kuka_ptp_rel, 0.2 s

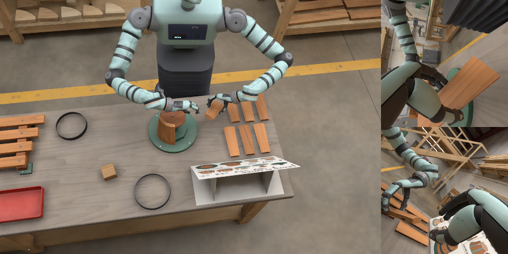R joints 64 36 -32 91 122 -70 -17, 520 13 1040, -1 52 -85, 9 85 52, 29, tips 13 19 104, 17 60 105, 4 60 105. L joints 45 63 -37 111 133 -69 -74, 443 133 930, 36 -41 -84, 55 82 -16, 50, tips 12 -7 104, 17 -70 105, 3 -70 105. Torso joints 225. Base. Camera 1271 -78 2381, -45 5 -89, 3 100 4

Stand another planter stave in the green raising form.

R: PTP_REL {A1 1.00, A2 -2.62, A3 0.67, A4 -4.55, A5 6.25, A6 -5.13, A7 -5.94}
R: GRIP(28.7)
L: PTP_REL {A1 -0.52, A2 -2.62, A3 1.94, A4 -2.90, A5 3.68, A6 -4.04, A7 -8.41}
L: GRIP(35.7)
